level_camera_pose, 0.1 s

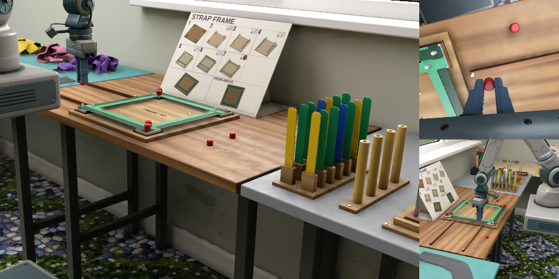R -372 339 1599, 0 100 1, -61 0 79, 15. Base. Camera 422, 1 31 95, 100 -3 0
R407585650500600501439500579015 B500500500

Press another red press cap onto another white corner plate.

R410585636501600501444500583000
